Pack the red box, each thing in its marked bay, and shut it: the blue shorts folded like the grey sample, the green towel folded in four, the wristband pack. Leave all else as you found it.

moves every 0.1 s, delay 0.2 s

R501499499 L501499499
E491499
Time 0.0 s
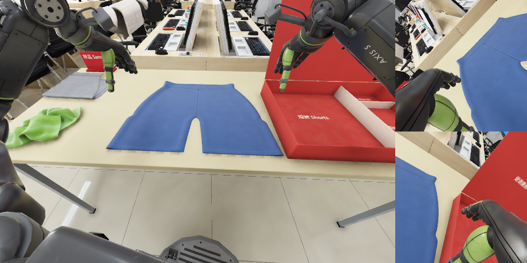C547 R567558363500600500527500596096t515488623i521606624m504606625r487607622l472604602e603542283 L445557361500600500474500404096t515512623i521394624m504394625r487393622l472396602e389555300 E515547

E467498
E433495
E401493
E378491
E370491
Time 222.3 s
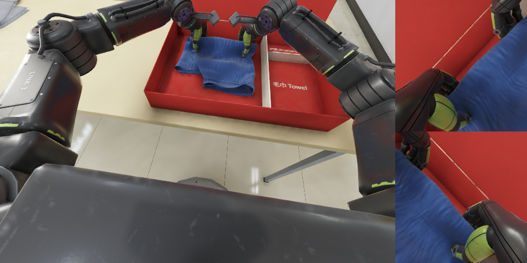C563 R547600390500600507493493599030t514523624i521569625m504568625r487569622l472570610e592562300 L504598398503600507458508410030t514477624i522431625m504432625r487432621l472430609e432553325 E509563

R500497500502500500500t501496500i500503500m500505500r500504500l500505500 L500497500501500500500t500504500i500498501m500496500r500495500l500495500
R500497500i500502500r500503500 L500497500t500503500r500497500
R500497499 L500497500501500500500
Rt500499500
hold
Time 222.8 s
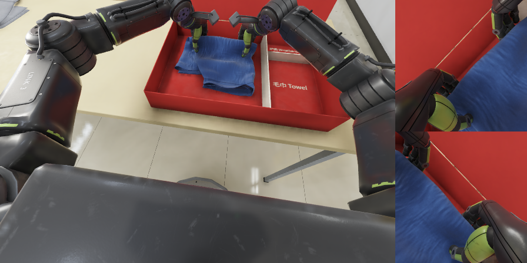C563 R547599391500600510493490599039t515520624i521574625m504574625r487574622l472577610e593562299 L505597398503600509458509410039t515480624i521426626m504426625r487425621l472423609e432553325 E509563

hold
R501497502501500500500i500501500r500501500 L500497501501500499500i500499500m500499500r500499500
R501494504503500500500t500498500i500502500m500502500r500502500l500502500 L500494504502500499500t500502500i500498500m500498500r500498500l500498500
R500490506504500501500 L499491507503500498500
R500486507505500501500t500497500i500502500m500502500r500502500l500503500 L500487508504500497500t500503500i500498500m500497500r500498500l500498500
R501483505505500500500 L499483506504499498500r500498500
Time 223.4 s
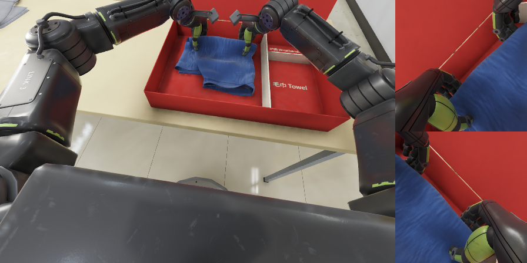C563 R547597393500599512493488599042t515518624i521576626m504576625r487576622l472578610e593562300 L505596400505599511458512410042t515481624i521424626m504425625r487424621l472422609e432553325 E509563

R501480502504500500500t500498500i500502500m500502500r500502500 L498480502504499498500t501502500i500498500m500498500r500498500l500498500
R502479499503500501500 L497479500503500499500
R503478498t500498500i500502500m500502500r500502500l500502499 L496478500502500499500t500502500i500498500m500498500r500498500l500498500
R504478498502500500500 L497477500502500499500
R504478498 L496478499
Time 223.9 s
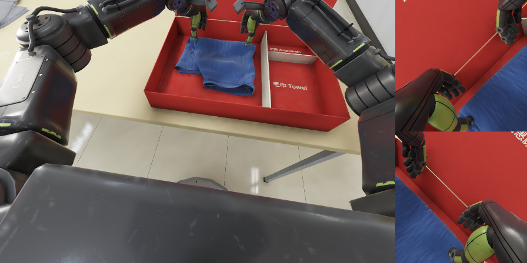C563 R548588395498598519493481598047t515516624i521578625m504578625r487578622l472580610e593559300 L504586403508598517459519411047t515484624i521422626m504422625r487422621l472419609e430550324 E509563

R504480497 L495480498
R504481496 L495482497499500500500e498488499
R505482494499500500500 L494483495
R505483492498500500500e504489498 L493482494499500501500
R505483489e506487498 L492483491
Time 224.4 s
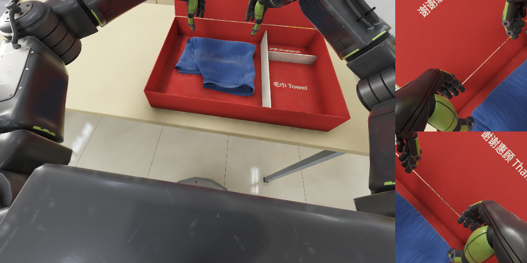C563 R550577394499598520493480598050t515514624i521579625m504579625r487579622l472582609e595555299 L501576402509598518460520411049t515485624i521421626m504420625r487420621l472419609e428545324 E509563

R506484486498500500500e508490496 L491484489498500501500
R507485484e508494496 L490486487
R507483483499500500500 L490483486499500500500
R507485481498500499500 L489486484499500501500
R507486480 L489487483498501501500
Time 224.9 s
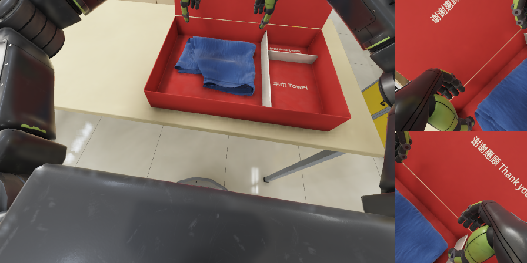C563 R553569388498598517493483598050t515514624i521579625m504579625r487579622l472582609e599549297 L497568398507598516459517410049t515485624i521421626m504420625r487420621l472419609e424540322 E509563

R507489481 L489489484
R506491483499500500500 L490492486499500500500
R504493487 L493494489
R503495491499499500500 L495496492
L498497495499500500500
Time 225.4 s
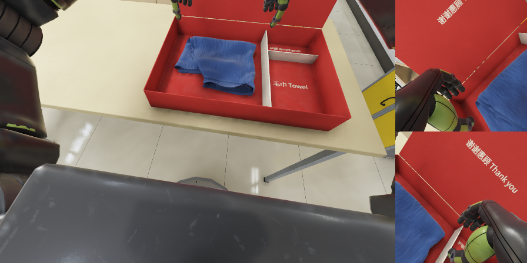C563 R557562378499599515493485599050t515514624i521579625m504579625r487579622l472582609e605547293 L491562389506599514459515410049t515485624i521421626m504420625r487420621l472419609e416538319 E509563

hold
hold
hold
hold
B500502500
B500506500
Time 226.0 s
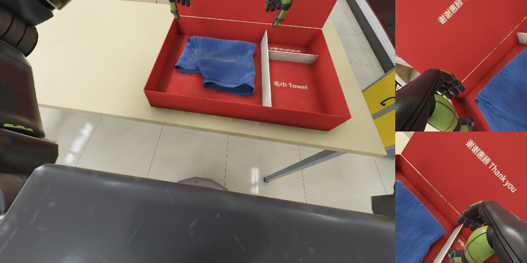C563 R558561377499599514492485599050t515514624i521579625m504579625r487579622l472582609e607546292 L490562388506599513459514410049t515485624i521421626m504420625r487420621l472419609e415538319 E509563

B499511500
B499516500
B499520500
B499524500
R499499499 B498528500
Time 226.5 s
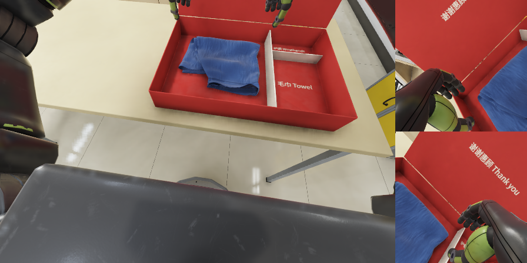C563 R557561377499599515492485599050t515514624i521579625m504579625r487579622l472582609e607547292 L490561388506599513459514410049t515485624i521421626m504420625r487420621l472419609e415538318 E509563

B498532499
B498536499
B498540500
B497543500
B497547500
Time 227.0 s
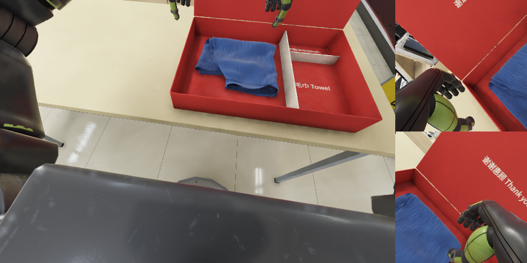C563 R558561376499599515492485599050t515514624i521579625m504579625r487579622l472582609e608547292 L490561388506599513459514410049t515485624i521421626m504420625r487420621l472419609e416538318 E509563

B497550499
B497554499
B497557500
B497559500
B496561499
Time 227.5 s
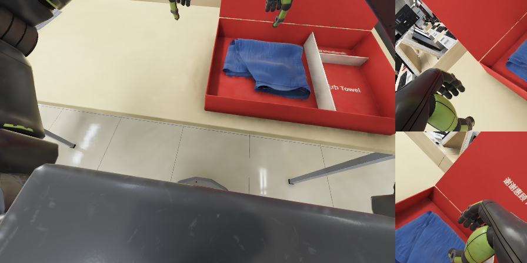C563 R558562376499599515492485599050t515514624i521579625m504579625r487579622l472582609e609547292 L490561388506599513459514410049t515485624i521421626m504420625r487420621l472419609e417538318 E509563

B496564499
B496566500
B496568500
B496569499
B496571499
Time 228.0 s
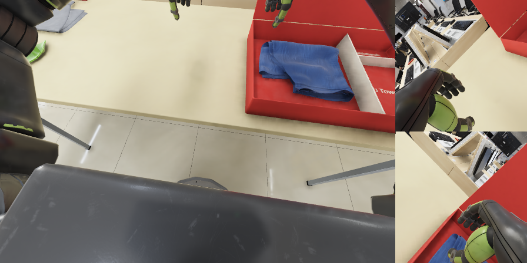C563 R558561376499599515492485599050t515514624i521579625m504579625r487579622l472582609e610547292 L490561388506599513459514410049t515485624i521421626m504420625r487420621l472419609e418538318 E509563

B496572499
B496573500
B496573500
B496573499
B496573499
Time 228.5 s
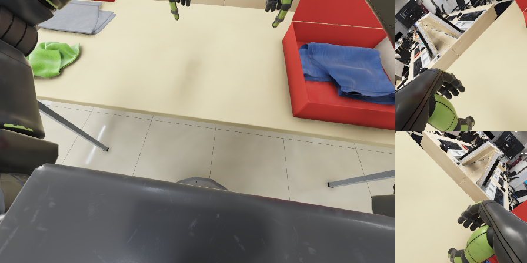C563 R558561376499599515492485599050t515514624i521579625m504579625r487579622l472582609e611547291 L490561388506599513459514410049t515485624i521421626m504420625r487420621l472419609e419538318 E509563

B495573499
B495572500
B496571499
B496571499
B496569499
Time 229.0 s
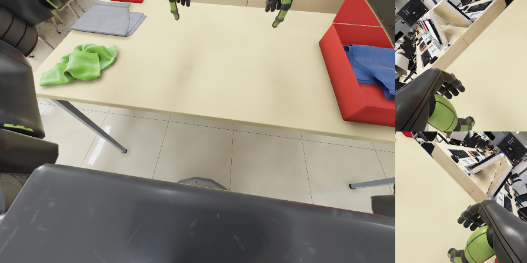C563 R558561376499599515492485599050t515514624i521579625m504579625r487579622l472582609e611547292 L490561388506599513459514410049t515485624i521421626m504420625r487420621l472419609e419538318 E509563

B496567500
B496565500
B496563499
B497561499
B497558500
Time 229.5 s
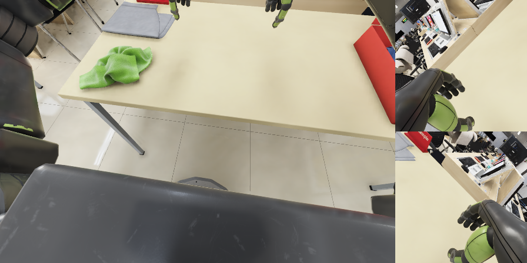C563 R558561376499599514492486599050t515514624i521579625m504579625r487579622l472582609e610547292 L490562388507599513459514410049t515485624i521421626m504420625r487420621l472419609e418538318 E509563

B497555500
B497552499
B497549499
B497546500
B497542500
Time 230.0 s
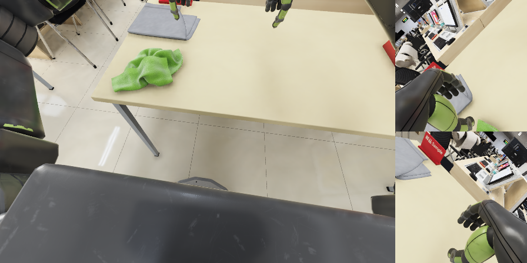C563 R558561376499599514492486599050t515514624i521579625m504579625r487579622l472582609e610547292 L490562388507599513459514410049t515485624i521421626m504420625r487420621l472419609e418538318 E509563

B498538500
B498534500
B498530500
B498526499
B499522499
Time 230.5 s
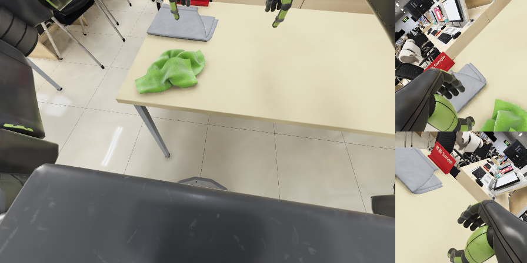C563 R558561376499599514492486599050t515514624i521579625m504579625r487579622l472582609e609546292 L490562388507599513459514410049t515485624i521421626m504420625r487420621l472419609e417538318 E509563

B499518500
B499514500
B500509500
B500504500
hold
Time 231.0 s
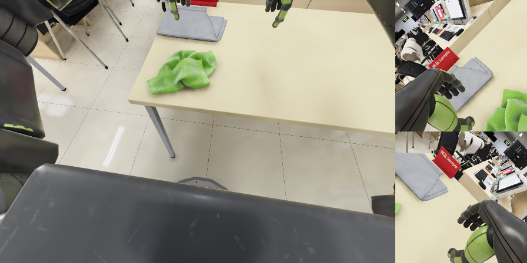C563 R558561376499599514492486599050t515514624i521579625m504579625r487579622l472582609e608547292 L490562388507599513459514410049t515485624i521421626m504420625r487420621l472419609e416538318 E509563

hold
hold
hold
hold
R495499499499501500500 L495500496500499500500
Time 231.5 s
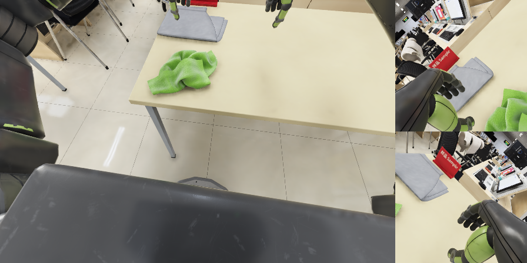C563 R558561376499599515492485599050t515514624i521579625m504579625r487579622l472582609e606547292 L490561388506599513459514410049t515485624i521421626m504420625r487420621l472419609e415538319 E509563

R489500499 L490501492499497500500
R482500498498502500500 L484504488498495501500
R476501498497503500500 L480506484498494501500
R471503498496504500500 L476508481498492501500
R468505497496504500500 L475509479497491501500
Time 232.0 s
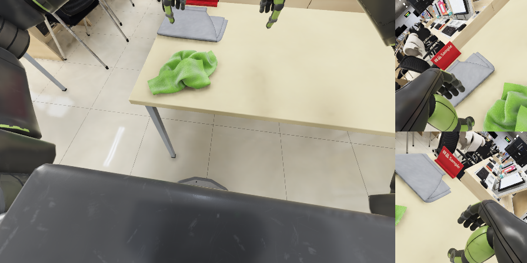C563 R552562376499599512494488599050t515514624i521579625m504579625r487579622l472582609e604546294 L485563384505599511464512408049t515485624i521421626m504420625r487420621l472419609e411538317 E509563

R467507497496504500500 L476511478496491501500
R468508497496505500500 L478513477496491501500
R469509497496505500500 L481514477497491501500
R470509497495504500500 L483514478497491502500
R471511497494505500500e472497510 L485515478496490501500e489501491
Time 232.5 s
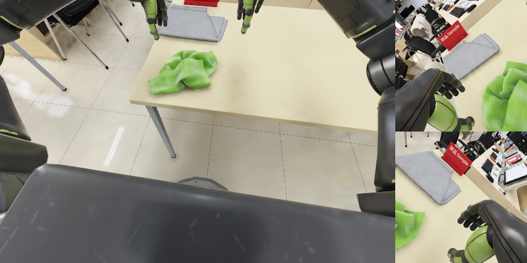C563 R535566375500600504503496600050t515514624i521579625m504579625r487579622l472582609e592545302 L472570373503600507480507402049t515485624i521421626m504420625r487420621l472419609e401540310 E509563

R471512496494507500500e471497510 L486516478496490501500e490501491
R472514496493508501500e470500509 L488517477496490501500e491503492
R473517496492508502500 L490518478496490500500
R477517496493507501500 L492517481497491500500
R481515496494506501500 L494515484498493501500
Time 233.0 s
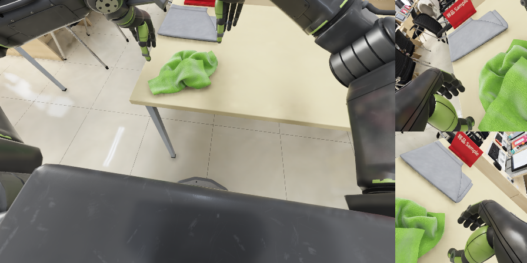C563 R519573374499600492515508599050t515514624i521579625m504579625r487579622l472582609e576544307 L464580361501600500498500400049t515485624i521421626m504420625r487420621l472419609e394542305 E509563

R487511497496504501500 L497512487498495501500
R491507498497503501500 L499507491498497500500
R496503498 L500503495499498500500
L500500498
hold
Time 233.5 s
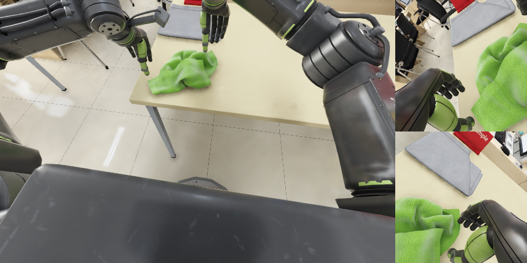C563 R510580372496598483523517596050t515514624i521579625m504579625r487579622l472582609e566546309 L461586354501600497509497400049t515485624i521421626m504420625r487420621l472419609e392545303 E509563

hold
hold
hold
R502499499
L502499499
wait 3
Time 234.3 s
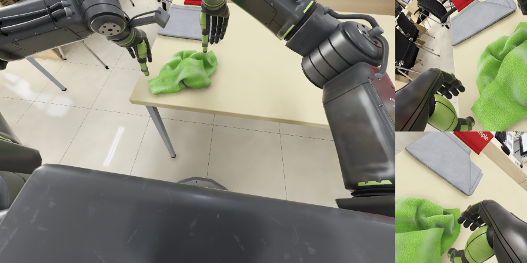C563 R510580372496598483523517596050t515514624i521579625m504579625r487579622l472582609e565547309 L461586354501600497509497400049t515485624i521421626m504420625r487420621l472419609e392545303 E509563

L500505499500496500500t500499500i500501500m500501500r500501500l500501500
L499511500499492500500m501500500r500502500
L499516500499491500500t500494500i499503500m500501500l500501500
L499519500499492500500t500499500i500501500
L499523499499495500500m500502500
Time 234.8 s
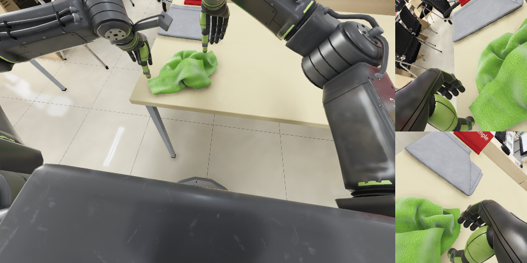C563 R510580372496598483523517596050t515514624i521579625m504579625r487579622l472582609e565547310 L461590355501600496517496402048t515485624i521422626m504421625r487422621l472419609e393546304 E509563

L500523499
L501514498
L501504498
hold
hold
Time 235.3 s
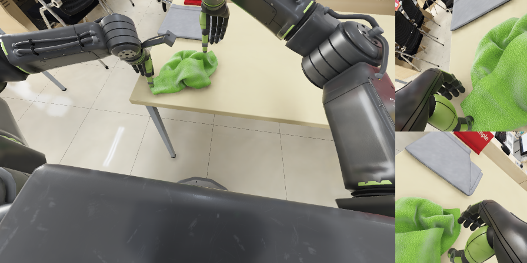C563 R510580372496598483523517596050t515514624i521579625m504579625r487579622l472582609e565547309 L461600354502600495523495403046t515484624i521423626m504423625r487422621l472420609e394550305 E509563

L501499499
L500501499
L500502499
L501502499
L501502499
L501503499
L501503499
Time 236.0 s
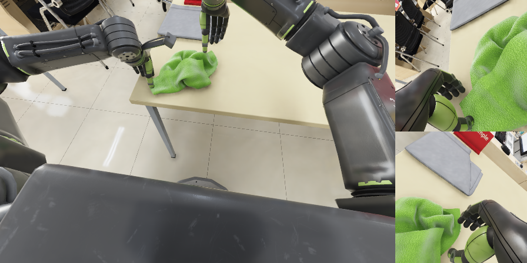C563 R510580372496598483523517596050t515514624i521579625m504579625r487579622l472582609e565547309 L460601354502600495523495403046t515484624i521423626m504423625r487422621l472420609e393551305 E509563

L501502499
L501503498
hold
hold
hold
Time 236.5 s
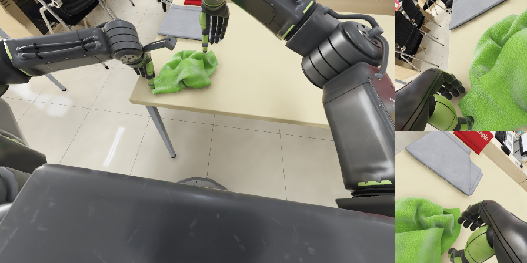C563 R510580372496598483523517596050t515514624i521579625m504579625r487579622l472582609e565547310 L461602355502600496523495403046t515484624i521423626m504423625r487422621l472420609e393551305 E509563

hold
Li499500500
hold
L500502498
Lt501499500i500499500
Lt501497500i500501500r500506500l500507500
Lt501490499i500505500m500502500
Lt501482497i500510499m500505499
Lt501480496i500512498m500506499r500503500l500502500
L501503498t501485496i500511498m500507499r500504500l500503500
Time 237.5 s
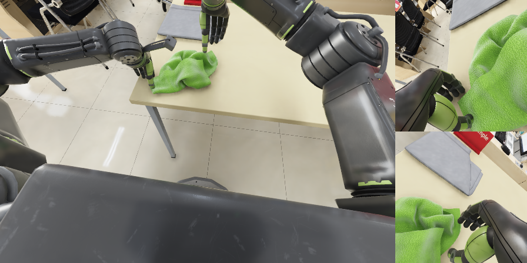C563 R510580372496598483523517596050t515514624i521579625m504579625r487579622l472582609e565547310 L461602355502600496522496403039t515478624i521424625m504424625r487427621l472426609e393552305 E509563

Lt500495499m500505500r500505500l500505500
Lt500503502i500501501r500505500l500506500
Lt499506502r500505500l500505500
Lt499506502m500501501
L501502498m500501501r500503500l500503500
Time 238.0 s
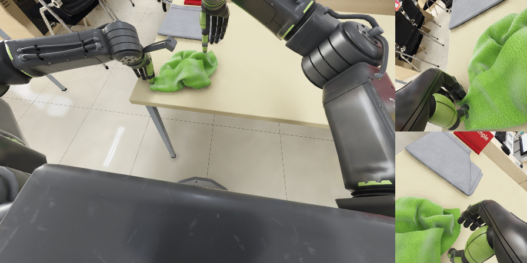C563 R510580372496598483523517596050t515514624i521579625m504579625r487579622l472582609e565547310 L461603355502600496523495403015t516464622i521437624m504432624r487434621l472432609e393552305 E509563

Lt500504502i500498501r500501500l500501500
Lt500506502i500496501m500499501r500497500l500498500
L501503498498500500500m500499501r500495500l500495500
L500503499t500506501i500496501r500495500
L500503499498500500500t500499500i500498501r500503500l500503500
L500502499497500500500t500494499i500501500m500501500r500505500
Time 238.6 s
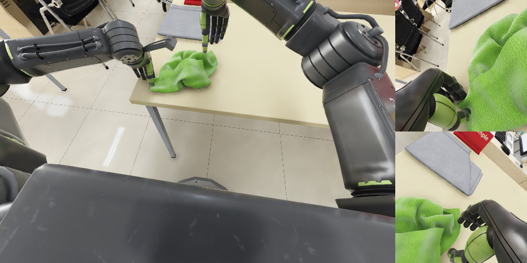C563 R510580372496598483523517596050t515514624i521579625m504579625r487579622l472582609e565547310 L461603355502600495523494403021t515471624i521436624m504432625r487433621l472431609e393552305 E509563

Lt501485496i500505499m500502499
L501503498498500500500t502477492i500510497m500505498
L501502498498500500500t504471487i500515495m500508498r500501500l501501500
L501501498498500500500t503477488i499513495m500507498r500501500l501501500
L501502498498500500500t503478488i499514495m500506498r500502500l500502500
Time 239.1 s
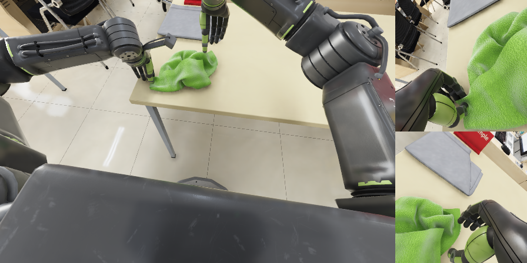C563 R510580372496598483523517596050t515514624i521579625m504579625r487579622l472582609e565547310 L461603355502600492523491403004t516457620i521440623m504436623r487437621l472435610e394552305 E509563

Li499515495m500506499r500503500l500503500
L500502498498500500500t504478489
Lt504477488i500516494m500507498r500502500l500502500
Li500517494r500502500l500502500
Lt504476487m501508497r500502500l500502500
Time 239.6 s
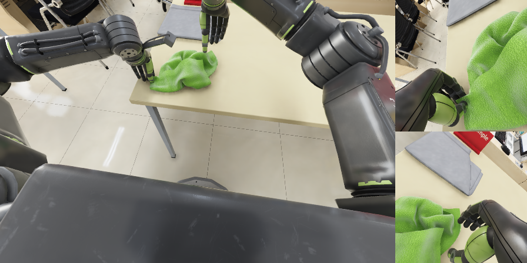C563 R510580372496598483523517596050t515514624i521579625m504579625r487579622l472582609e565547310 L461603355503599489523489403001t516455620i521440624m504439624r487440621l473439610e394551305 E509563

Lt503476487r500502500
Li498518494l500501500
Li498518493r500501500l500501500
Lt503475486r500501500
Lt503474486m500508497r500501500l500501500
hold
Lr500501500
Li497518493l500501500
Lt503474486
Lm500508497
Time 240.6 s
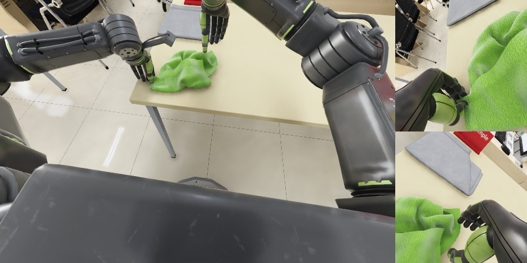C563 R510580372496598483523517596050t515514624i521579625m504579625r487579622l472582609e565547310 L460603355502599489523489403000t517456621i522441625m504441624r487444621l472442609e394551305 E509563

R498500500499499500500 Li500519493
R494501502498497500500t500501500l500499500 Lt504473485i501519492m500508497r500501500l500501500
R491504503496496500500 Li501520492m501509497
R490508503495495501500t500502500i500499500r500499500e486496501 Lt504472485
R491510502495494501500t500501500m500499500e489494500 Lr500501500
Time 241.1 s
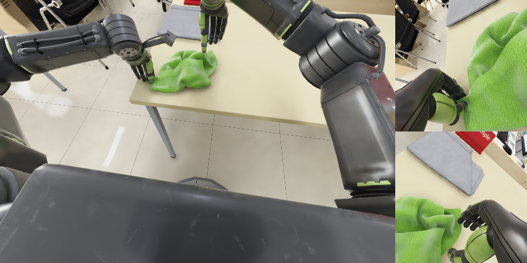C563 R509581373496598481521519596050t515514624i521579625m504579625r487579622l472582609e563547310 L460603355503599490523489403000t516456621i520441625m504441624r487445621l472443609e394551305 E509563

R493511502496494501500t500501500l500499500e492494499 Lm500509496l500501500
R494513501496495501500i500499500e492496499
R495514500496495501500t500501500i500499500e492498500 Li495519492
R496517499496495501500m500499500e492500501
R497518499496496501500e493502500 Lr500501500
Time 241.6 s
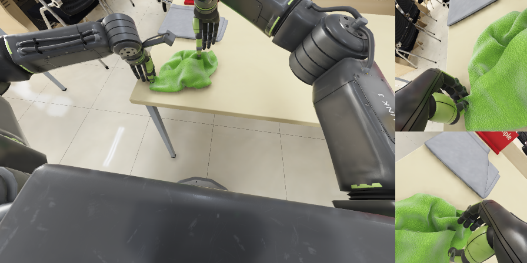C563 R505586374497596473512527596047t515516624i521578626m504578625r487579622l472581609e558544310 L460602355502599490523489403000t518456622i525442625m504441625r487446621l472444609e394551305 E509563

R498515498497497500500e494504500 Lt503472484i496520492
R499510498
hold
Lt505471484i501521491m501509496l500501500
hold
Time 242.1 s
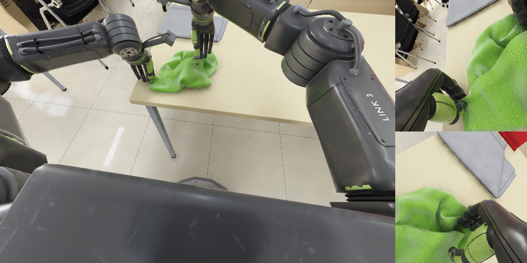C563 R503595373499594466505534594046t515516624i521577625m504577625r487579622l472580609e555545310 L461602355503599490523489403000t515455622i518442625m504442625r487447621l472445609e394551305 E509563

R500500499499500500500
hold
hold
hold
hold
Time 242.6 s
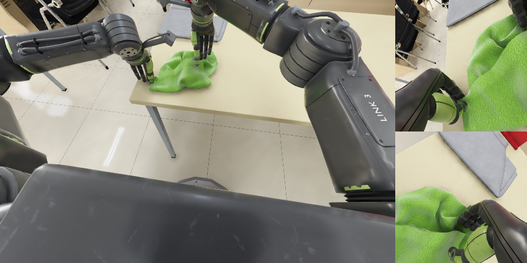C563 R503596373499594466505534594046t515516624i521577625m504577625r487579622l472580609e554546310 L461602355503599490523489403000t514455622i516442625m504442625r487447621l472446609e394551305 E509563

Rt500502500i500498500m500498500r500497500l501497500
R500500498500499501500t500505500i500497500r500493500l500493500
R500500497t500504500i500496500m500496500r500495500l500496500
R501500497499499500500t501509499i500495499r500495500l500495500
Rt500503500i500496500m500496500r500498500l500498500
R500500498499499500500t500508499i500495500r500496500l500495500
R500500497499499500500t499501500i500497500m500496500r500498500l500498500
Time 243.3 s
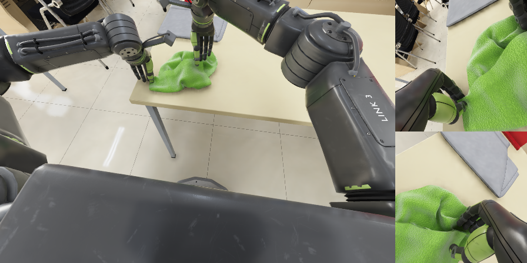C563 R502596373499594465503535594034t516523624i521572625m504573625r487572622l472574609e555546310 L461602355503599490523489403000t514455622i517442625m504442625r487447621l472446609e394551305 E509563

R500499497499499500500t500507499i500496500r500496500l500496500
R501499498t500500501m500496500
R501499498499499501500t501506499i500496499m500498499r500495500l500496500
R500500498t500500501i500497500m500496500r500497500
R500500498499499500500t501508498i500495499m500498499r500496500l500496500
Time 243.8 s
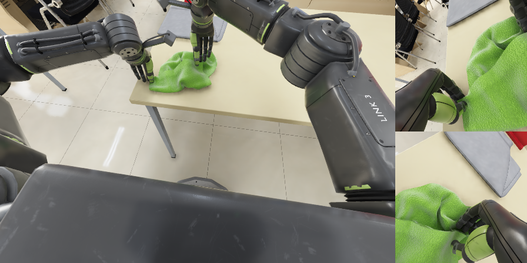C563 R502596372499593464502536593024t515529623i521567625m504569625r487568622l472569609e555546310 L461602355503599490523489403000t514455622i517442625m504442625r487447621l472446609e394551305 E509563

Rt499499501i500499501m500498501r500500499l500499500
Rt500507498i500497499m500498499r500497500l500497500
Rt499496501i500502501m500501501r500501500l501500500
Rm500499500l500502500
Rm500500501r500502500
hold
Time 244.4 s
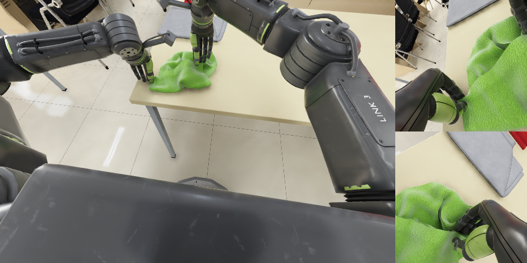C563 R502596371499593462501538593014t515534623i521562625m504564624r487563621l472565609e555546310 L461602355503599490523489403000t514455622i517442625m504442625r487447621l472446609e394551305 E509563

hold
R501500500499500500500
R501500501498500500500
R501501501497500500500
R500501501497500500500
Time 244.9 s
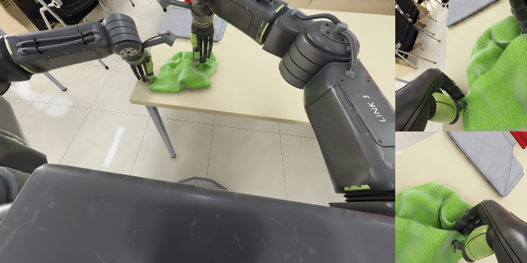C563 R502596371499592461501539592020t515530624i521564626m504565625r487565622l472567609e554546310 L461602355503599490523489403000t514455622i517442625m504442625r487447621l472446609e394551305 E509563

R501501501497500500500
R501500501497500500500m500501500r500501500
R501500501498500500500
R500500500498500500500
R500500500497500500500t500499500
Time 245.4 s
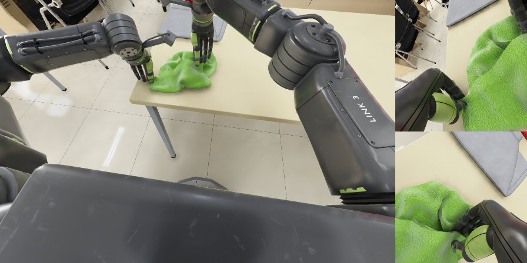C563 R502597372499590456501544590020t515529624i521564626m504565625r487565622l472567609e549547310 L461602355503599490523489403000t514455622i517442625m504442625r487447621l472446609e394551305 E509563

R501500501497500500500i501501500
R501500501497500500500i501502500
R501501500497500500500
R500501500497500500500i500502500
R501500499498500500500t500499500i500502500m501501500r500501500l500501500
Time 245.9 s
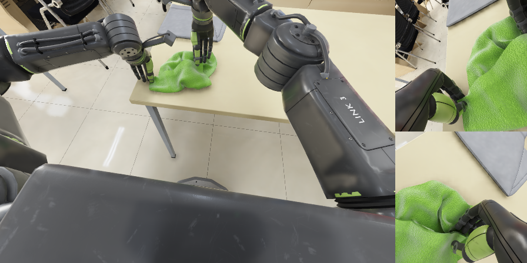C563 R503597373499587451501549587021t515529624i521565625m504565625r487566622l472567609e542546309 L461602355503599490523489403000t514455622i517442625m504442625r487447621l472446609e394551305 E509563

R501500498499500500500
R502500499499500500500t501500500i500501500m500500499r500496500l500497500
R501500497t501506499i500498499m500498499r500494500l500494500
R500500495499500500500t500504500i500497500m499496500r500496500l501496500
R501501493t500503501
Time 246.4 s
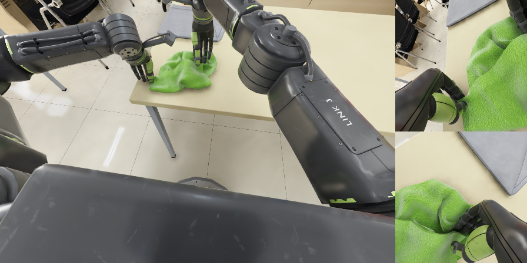C563 R503598373499586448501552586022t515528624i521565625m505566625r487565622l472567609e533545307 L461602355503599490523489403000t514455622i516442625m504442625r487447621l472446609e394551305 E509563

R500500490t500501501i500498501m500497501
R501499492t500504499i500499500m500499500r500497500l500497500
Rt501515495i499493498m500496498r500495500l500495500
Rt499500500i500499500m500499500r500501500l500501500
Rt500496502m500500501
